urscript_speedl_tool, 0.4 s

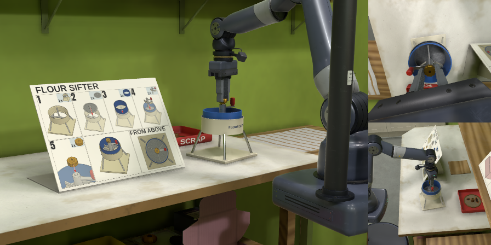R 128 211 1767, 1 100 0, -56 0 -83, 28. Base. Camera 408, 0 16 99, 100 -1 0

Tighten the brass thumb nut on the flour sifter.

speedl(in_tool([0.000, 0.000, 0.000, 0.00, 0.00, 0.01]), a=5)
rq_move(155)
set_base([0.000, 0.000, 0.000])
